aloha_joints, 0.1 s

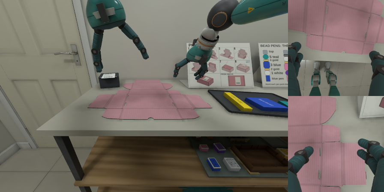R joints 91 55 -81 81 -111 55 -37, 679 -203 939, 55 6 -83, 4 -100 -5, 86, tips 0 -53 146, 12 50 147, -12 50 147. L joints 95 51 -66 98 -96 79 -15, 536 69 1019, 27 -19 -94, 9 -97 22, 126, tips 0 75 145, 12 -74 147, -12 -74 147. Torso joints 469. Base. Head 0 25. Camera 200 0 1052, 91 0 -42, 0 -100 0
[1.665, 0.895, -1.146, 1.713, -1.671, 1.387, -0.263, 1.00, 0.000, 0.075, 0.145, 0.012, -0.074, 0.147, -0.012, -0.074, 0.147, 1.593, 0.965, -1.412, 1.410, -1.939, 0.952, -0.641, 0.68, 0.000, -0.053, 0.146, 0.012, 0.050, 0.147, -0.012, 0.050, 0.147, 0.469, 0.000, 0.000, 0.000, -0.001, 0.435]

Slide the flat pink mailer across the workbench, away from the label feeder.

[1.589, 0.900, -1.194, 1.648, -1.854, 1.251, -0.342, 1.00, 0.000, 0.075, 0.145, 0.012, -0.074, 0.147, -0.012, -0.074, 0.147, 1.573, 0.921, -1.416, 1.334, -1.942, 0.919, -0.670, 0.69, 0.000, -0.056, 0.146, 0.012, 0.049, 0.147, -0.012, 0.049, 0.147, 0.469, 0.000, 0.000, 0.000, -0.002, 0.435]
